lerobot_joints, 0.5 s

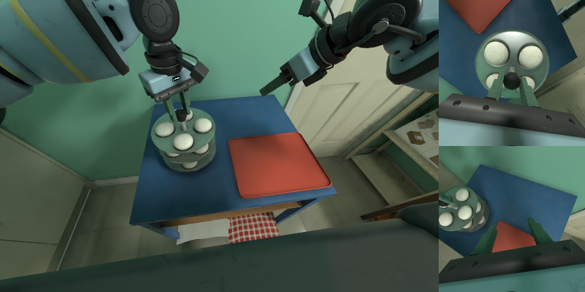R joints 129 57 -79 114 -92 69 -159, 556 -201 1033, 48 37 -80, 62 -79 1, 66. L joints 130 18 -84 87 98 -99 -73, 529 56 986, 0 0 -100, -61 79 0, 33. Torso joints 355. Base. Camera 206 -9 1248, 60 -8 -79, -13 -99 0
{"right_j1.pos": 128.5, "right_j2.pos": 57.1, "right_j3.pos": -79.2, "right_j4.pos": 113.7, "right_j5.pos": -92.0, "right_j6.pos": 69.2, "right_j7.pos": -159.2, "right_grip.pos": 60, "left_j1.pos": 129.9, "left_j2.pos": 18.3, "left_j3.pos": -83.9, "left_j4.pos": 86.5, "left_j5.pos": 97.9, "left_j6.pos": -99.3, "left_j7.pos": -73.2, "left_grip.pos": 30, "t1.pos": 354.7, "forward.pos": 0.0, "left.pos": 0.0, "turn_left.pos": 0.0}

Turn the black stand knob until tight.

{"right_j1.pos": 128.5, "right_j2.pos": 57.2, "right_j3.pos": -79.2, "right_j4.pos": 113.8, "right_j5.pos": -92.0, "right_j6.pos": 69.1, "right_j7.pos": -159.2, "right_grip.pos": 60, "left_j1.pos": 128.0, "left_j2.pos": 18.0, "left_j3.pos": -81.5, "left_j4.pos": 86.6, "left_j5.pos": 96.7, "left_j6.pos": -101.2, "left_j7.pos": -134.8, "left_grip.pos": 0, "t1.pos": 354.9, "forward.pos": -0.1, "left.pos": -0.1, "turn_left.pos": 0.0}
